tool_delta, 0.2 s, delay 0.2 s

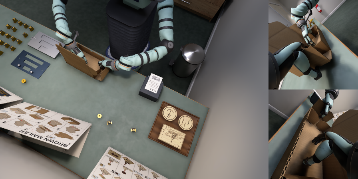R -263 1008 574, 1 100 -1, 68 -2 -74, 62, tips 11 0 104, 17 74 106, 3 75 105. L -105 980 504, -20 98 5, 95 20 -25, 33, tips 12 -7 91, 13 -69 92, 5 -37 62. Base. Camera 1022, 8 93 35, 100 -8 0

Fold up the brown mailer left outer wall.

R499498516501501500485t502505501i500501500m501500500 L495511504506500500496t501496499i499500500m501500500 B500500500
